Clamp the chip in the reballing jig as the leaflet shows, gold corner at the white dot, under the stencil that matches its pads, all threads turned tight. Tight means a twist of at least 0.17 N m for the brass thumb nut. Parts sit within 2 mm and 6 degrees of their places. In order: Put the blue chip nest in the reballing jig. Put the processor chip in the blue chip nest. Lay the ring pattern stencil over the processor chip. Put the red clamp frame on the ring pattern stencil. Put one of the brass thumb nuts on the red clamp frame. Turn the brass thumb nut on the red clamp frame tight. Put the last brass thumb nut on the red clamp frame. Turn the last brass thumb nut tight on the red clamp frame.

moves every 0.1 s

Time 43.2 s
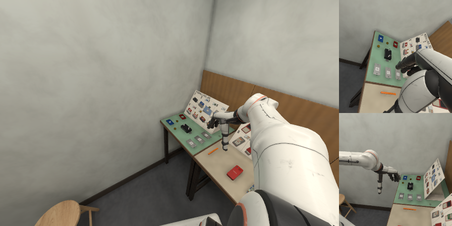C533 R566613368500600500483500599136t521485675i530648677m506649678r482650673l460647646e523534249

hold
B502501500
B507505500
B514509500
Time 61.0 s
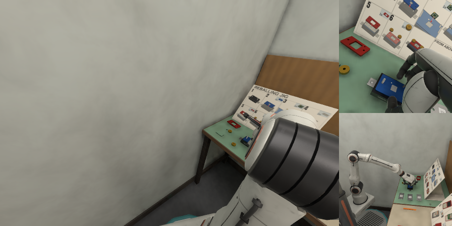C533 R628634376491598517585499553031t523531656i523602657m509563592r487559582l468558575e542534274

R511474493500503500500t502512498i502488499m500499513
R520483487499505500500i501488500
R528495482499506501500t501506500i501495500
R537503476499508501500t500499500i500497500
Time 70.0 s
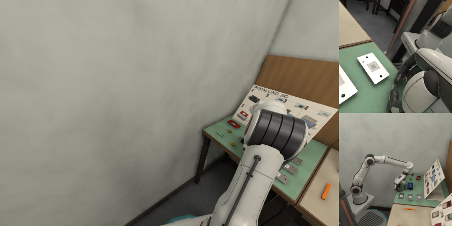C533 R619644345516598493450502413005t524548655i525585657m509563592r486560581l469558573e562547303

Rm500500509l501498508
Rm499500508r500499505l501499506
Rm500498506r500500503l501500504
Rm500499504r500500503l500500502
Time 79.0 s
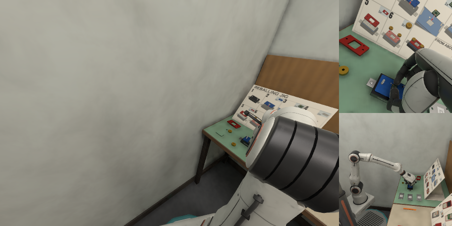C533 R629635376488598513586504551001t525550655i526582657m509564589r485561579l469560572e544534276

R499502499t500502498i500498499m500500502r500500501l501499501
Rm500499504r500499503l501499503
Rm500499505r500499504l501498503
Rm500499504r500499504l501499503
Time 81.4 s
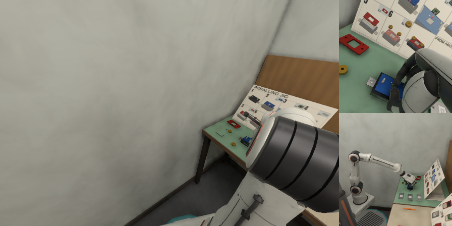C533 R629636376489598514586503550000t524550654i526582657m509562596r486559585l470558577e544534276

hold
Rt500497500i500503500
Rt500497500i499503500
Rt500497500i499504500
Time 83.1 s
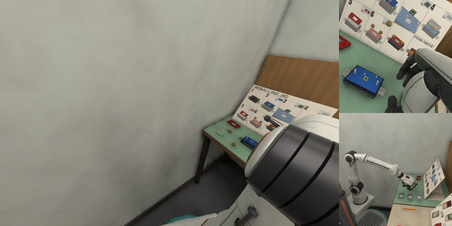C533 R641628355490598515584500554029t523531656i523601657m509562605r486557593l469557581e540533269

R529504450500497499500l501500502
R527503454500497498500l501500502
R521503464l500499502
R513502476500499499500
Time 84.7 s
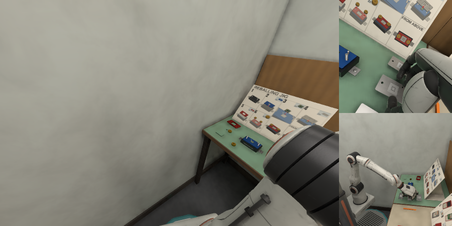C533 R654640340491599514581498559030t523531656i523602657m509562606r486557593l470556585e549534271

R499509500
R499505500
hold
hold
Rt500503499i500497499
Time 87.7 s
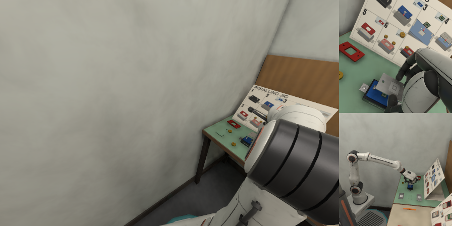C533 R632626375493599514584498554025t524534655i524597657m509562596r486559585l469557577e542534273

Rt500507498m500501497r499501498l500501498
Rt500505498i500495498m500501496r499501496l500501497
R499500500t500504499i500496499
R494504502m500500498l501501498
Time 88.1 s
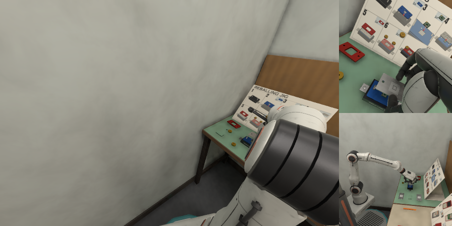C533 R632626375493599515584498554025t523534655i524597657m509564592r485560582l469558574e542534273

R490509503499501501500r500501499
R491511502m500500499
R495509501
R498507500m500500501r500500501l500500501
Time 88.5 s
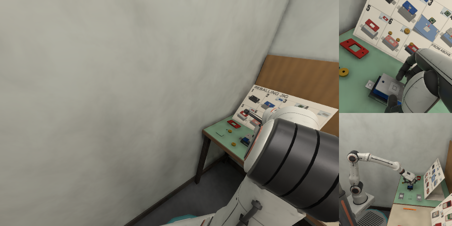C533 R629631376492599514585500553025t523534655i524597657m509564591r486561581l469559574e542534274

R499504500
R500502500
hold
hold
hold
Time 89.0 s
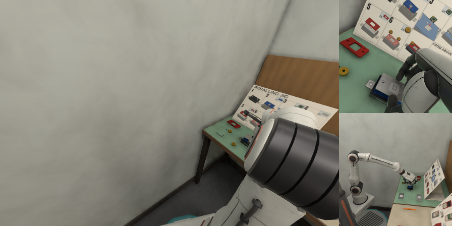C533 R629632376492599514585500553025t523534655i524597657m509563592r486560582l469559574e542534274

R499503499
R499508499
R499509500
R500507500t500503499i500497499
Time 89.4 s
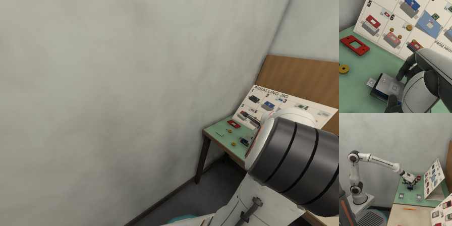C533 R629635376492599514585500553025t523534655i524597657m509563592r486560582l469559574e543534275

Rt500501500i500499500
Rt500499500i500501500
Rt500498500i500502500
Rt500497500i500503500
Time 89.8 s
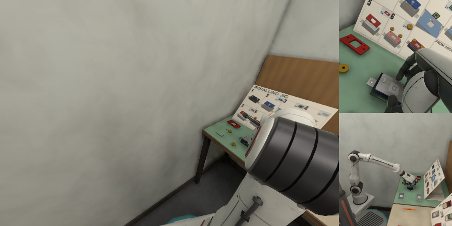C533 R629636376492599514585500553026t523533655i524598657m509563592r486560582l469559574e543534275

Rt499496502i499504501m500499502r500499502l500499502
R499500500t499499501m500499507l501497504
Rm500499510r500496505l500499503
Rt500501499m500500508r500497505l502497505
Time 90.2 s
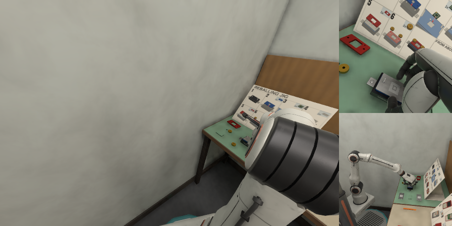C533 R629636376492599514585500553030t522531656i523602658m509562600r486557586l469557578e543534275

Rm500500506r500497505
Rr500500503l501498504
Rm500500502r500500503
Rm500500501l500500502
R500498499r500500502l501501502
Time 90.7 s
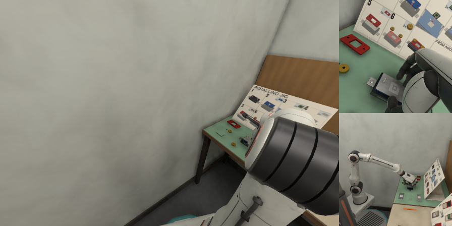C533 R629636376492599514585500553029t523531655i523602658m509562605r486556592l470554583e543534275

R500490500r500501502
R499481502r500501502l500501501
R498478510501501500500
R496480521502502501500
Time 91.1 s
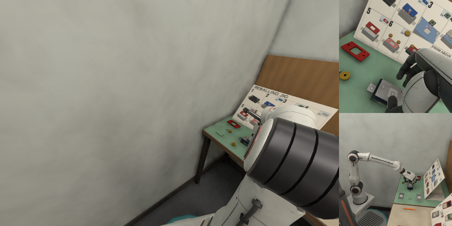C533 R628628380492599515585499552029t523531655i523602658m509562605r486557594l469556584e542534275

R494491534502503501500
R493500544503505501500
R492505552504506501500
R491505555505505501500
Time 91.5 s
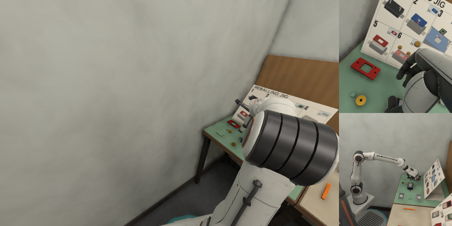C533 R625628400491598520589499546029t523531655i523602658m509562605r486557594l469556584e547536284

R490506555505505501500
R491505551505505501500
R493504540504504501500
R496502526503503500500
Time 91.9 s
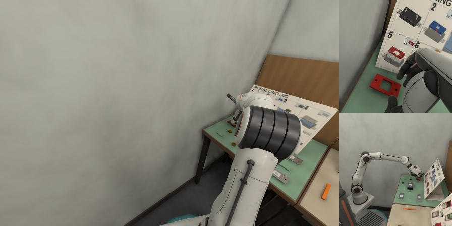C533 R622631420490596525592499540029t523531655i523602658m509562605r486557594l469556584e552542298

R498500511
R499499502
hold
hold
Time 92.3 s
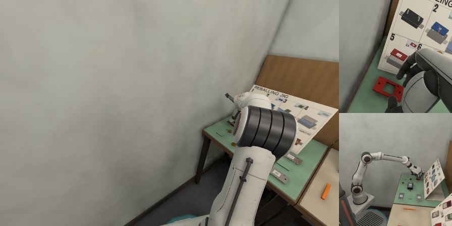C533 R622631422491596526592498539029t523531655i523602658m509562605r486557594l469556584e552543300

R500498499501500500500
hold
R500502501
R502507504
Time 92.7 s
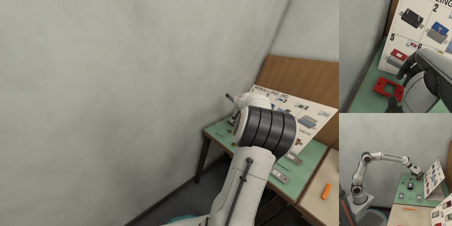C533 R622632423491596527592498539029t523531655i523602658m509562605r486557594l469556584e552543300

R503511507
R504514507
R503516506
R502516503
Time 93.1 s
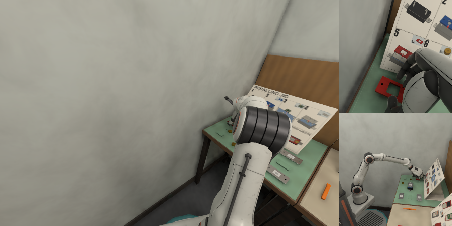C533 R623638426491596526592498539029t523531655i523602658m509562605r486557594l469556584e554546305

R501513500
R500511498
R499507499
hold
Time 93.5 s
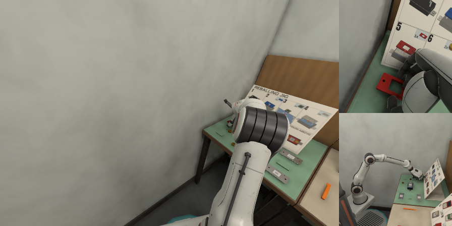C533 R624643426491596526592498539030t523531655i523602658m509562605r486557594l469556584e555547306

hold
Rt501503500i501498499
Rt501505500i501495499
Rt501505499i500500499
Ri500496499m500500499r500500499l501500499
Rt500509498i501490497m500500495r500500496l501501496
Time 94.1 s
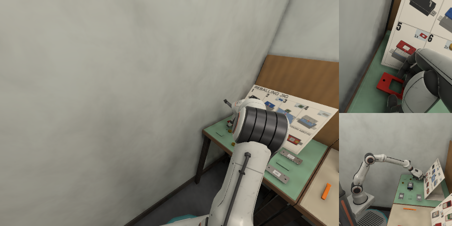C533 R624643426491596527592498539027t523534655i523602657m509562605r486557594l470556584e555547306

Rt501513497i503484495
Rt501514497m500500495r500500496l501501496
Rt502517494i503484493m500500496r500500496l501501497
Rm500500496r500500496l501501497
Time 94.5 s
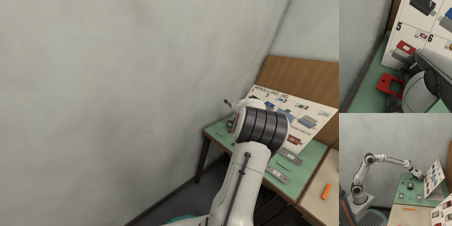C533 R624643426491596527592498539025t523534655i524599657m509562598r486557588l470557579e555547306

Rm500500496r500501496l500501497
Ri502484494m500500496r500501496l500500497
Rm500500496r500501496l500501497
Rm500500496r499501496l500501497
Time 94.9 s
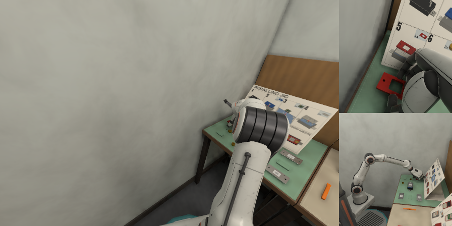C533 R624643426491596527592498539025t524534655i523599656m509562593r486558583l470558575e555547306

hold
R500498498m500501497r499502498l500501498
hold
R500498499
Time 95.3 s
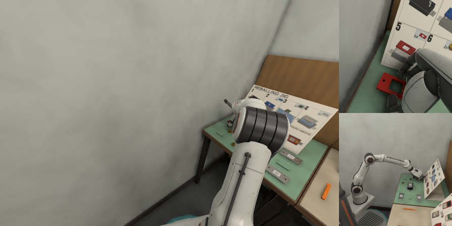C533 R624643426491596527592498539025t524534655i523599656m509563589r486559580l469559573e555547306

Rm500501500r500502499
hold
R499494499
R499486499
R500474497
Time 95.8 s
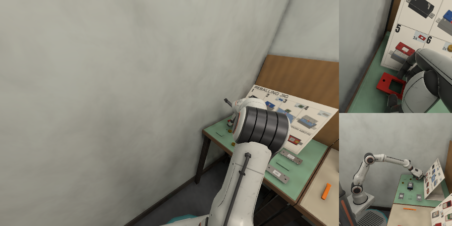C533 R624640426491596527592498539026t524534655i523599656m509564589r486561580l469560572e555546305

R501465492
R503466482500498500500
R504475470500497500500
R507486458500497500500
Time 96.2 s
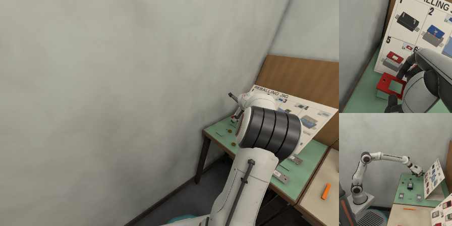C533 R625627419491596527591497541026t524534655i523599656m509564589r486561580l469560572e552542297

R508494450500496500500
R508498447500495501500
R509499445500495501500
R509499445500495501500
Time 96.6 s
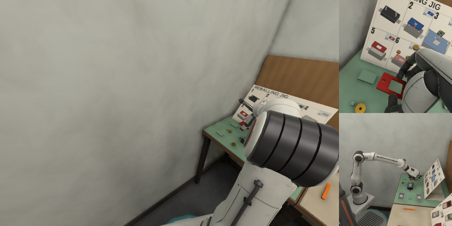C533 R629626396489596527588497547026t524534655i523599656m509564589r486561580l469560572e547536282

R508500446499495501500
R507500456499496501500
R505499469
R503499482499499500500
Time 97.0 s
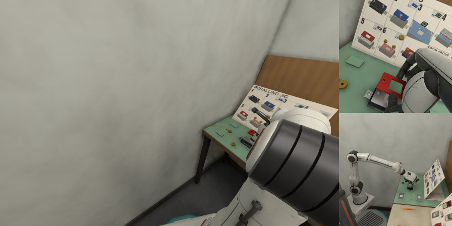C533 R632626377487596527586497552026t524534655i523599656m509564589r486561580l469560572e542533272

R500500493499499500500
hold
hold
R500499500
